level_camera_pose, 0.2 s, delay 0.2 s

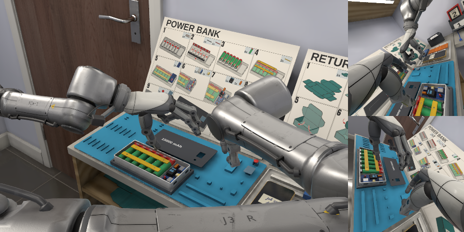R 121 521 656, 0 100 0, -16 0 99, 9, tips 17 33 122, 18 69 123, 7 47 80, -11 43 71. L 2 506 708, 45 90 2, -89 45 -6, 88, tips 10 -1 134, 25 -105 136, 7 -104 135, -11 -43 71. Base. Camera 604, 0 53 85, 100 0 0
R530630414500600500484500599009t500500500i500500500m500500500r500500500 L500627427545590502411545494088t500500500i500500500m500500500r500500500 B500500500

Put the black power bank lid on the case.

Rt500499501r500500499 L504627437532592522424538448088t500501500i500502500r500500501
